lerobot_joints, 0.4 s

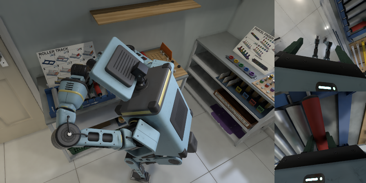R joints 118 37 -83 100 -94 94 108, 531 -170 831, 1 0 -100, -71 -70 0, 37. L joints 155 34 -85 108 -58 102 -101, 413 129 1066, 0 0 -100, 0 -100 0, 110. Torso joints 307. Base. Camera -7 665 1880, 16 -64 -75, -95 -31 7
{"right_j1.pos": 117.7, "right_j2.pos": 37.1, "right_j3.pos": -82.6, "right_j4.pos": 100.4, "right_j5.pos": -94.2, "right_j6.pos": 94.5, "right_j7.pos": 108.3, "right_grip.pos": 34, "left_j1.pos": 154.5, "left_j2.pos": 34.3, "left_j3.pos": -85.2, "left_j4.pos": 108.3, "left_j5.pos": -58.0, "left_j6.pos": 102.1, "left_j7.pos": -101.4, "left_grip.pos": 100, "t1.pos": 307.4, "forward.pos": 0.0, "left.pos": 0.0, "turn_left.pos": 0.0}

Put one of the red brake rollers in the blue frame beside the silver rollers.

{"right_j1.pos": 116.2, "right_j2.pos": 37.0, "right_j3.pos": -83.3, "right_j4.pos": 100.1, "right_j5.pos": -95.7, "right_j6.pos": 93.1, "right_j7.pos": 108.1, "right_grip.pos": 25, "left_j1.pos": 154.6, "left_j2.pos": 34.3, "left_j3.pos": -85.2, "left_j4.pos": 108.3, "left_j5.pos": -58.0, "left_j6.pos": 102.1, "left_j7.pos": -101.4, "left_grip.pos": 100, "t1.pos": 307.5, "forward.pos": 0.0, "left.pos": 0.0, "turn_left.pos": 0.0}
